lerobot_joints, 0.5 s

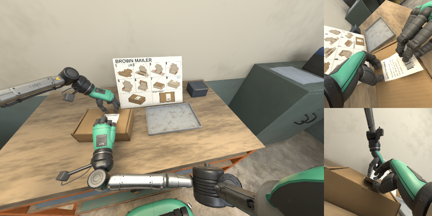R joints 34 -1 -78 90 -68 -77 91, 479 159 108, 84 9 -53, 54 -7 84, 19, tips 15 30 124, 24 64 125, 6 64 125, -10 40 66, -22 39 59. L joints 94 38 -97 67 -56 63 111, 583 148 94, 0 3 -100, -5 100 3, 23, tips 15 -28 125, 24 -66 125, 6 -66 125, -10 -40 65, -22 -39 59. Torso joints 233. Base. Head -12 37. Camera 145 -19 507, 69 -17 -70, -21 -98 3
{"right_j1.pos": 34.4, "right_j2.pos": -1.0, "right_j3.pos": -77.6, "right_j4.pos": 90.1, "right_j5.pos": -67.6, "right_j6.pos": -77.0, "right_j7.pos": 90.9, "right_grip.pos": 20, "right_thumb_x.pos": 14.7, "right_thumb_y.pos": 29.9, "right_thumb_z.pos": 124.2, "right_index_x.pos": 23.7, "right_index_y.pos": 63.8, "right_index_z.pos": 125.2, "right_middle_x.pos": 6.2, "right_middle_y.pos": 63.5, "right_middle_z.pos": 125.0, "right_ring_x.pos": -9.8, "right_ring_y.pos": 39.9, "right_ring_z.pos": 66.0, "right_little_x.pos": -21.6, "right_little_y.pos": 39.4, "right_little_z.pos": 59.4, "left_j1.pos": 93.9, "left_j2.pos": 38.3, "left_j3.pos": -97.2, "left_j4.pos": 67.3, "left_j5.pos": -55.8, "left_j6.pos": 63.4, "left_j7.pos": 110.9, "left_grip.pos": 24, "left_thumb_x.pos": 14.9, "left_thumb_y.pos": -27.8, "left_thumb_z.pos": 124.6, "left_index_x.pos": 23.9, "left_index_y.pos": -66.4, "left_index_z.pos": 125.0, "left_middle_x.pos": 6.0, "left_middle_y.pos": -66.0, "left_middle_z.pos": 125.2, "left_ring_x.pos": -9.6, "left_ring_y.pos": -40.4, "left_ring_z.pos": 65.1, "left_little_x.pos": -21.5, "left_little_y.pos": -39.2, "left_little_z.pos": 58.7, "t1.pos": 233.0, "forward.pos": 0.0, "left.pos": 0.0, "turn_left.pos": 0.0, "pan.pos": -12.4, "tilt.pos": 36.7}

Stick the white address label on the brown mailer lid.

{"right_j1.pos": 34.8, "right_j2.pos": -1.0, "right_j3.pos": -77.1, "right_j4.pos": 89.4, "right_j5.pos": -67.2, "right_j6.pos": -76.4, "right_j7.pos": 91.1, "right_grip.pos": 20, "right_thumb_x.pos": 15.3, "right_thumb_y.pos": 30.0, "right_thumb_z.pos": 124.0, "right_index_x.pos": 23.8, "right_index_y.pos": 63.5, "right_index_z.pos": 125.2, "right_middle_x.pos": 6.2, "right_middle_y.pos": 63.3, "right_middle_z.pos": 125.0, "right_ring_x.pos": -9.8, "right_ring_y.pos": 40.2, "right_ring_z.pos": 65.4, "right_little_x.pos": -21.4, "right_little_y.pos": 39.5, "right_little_z.pos": 59.4, "left_j1.pos": 94.3, "left_j2.pos": 38.5, "left_j3.pos": -97.2, "left_j4.pos": 67.5, "left_j5.pos": -55.8, "left_j6.pos": 63.8, "left_j7.pos": 111.1, "left_grip.pos": 26, "left_thumb_x.pos": 15.0, "left_thumb_y.pos": -26.4, "left_thumb_z.pos": 124.5, "left_index_x.pos": 23.3, "left_index_y.pos": -65.7, "left_index_z.pos": 125.0, "left_middle_x.pos": 6.0, "left_middle_y.pos": -66.8, "left_middle_z.pos": 125.1, "left_ring_x.pos": -9.6, "left_ring_y.pos": -40.5, "left_ring_z.pos": 65.1, "left_little_x.pos": -21.5, "left_little_y.pos": -39.3, "left_little_z.pos": 59.5, "t1.pos": 233.1, "forward.pos": -0.1, "left.pos": 0.0, "turn_left.pos": 0.0, "pan.pos": -12.3, "tilt.pos": 36.7}
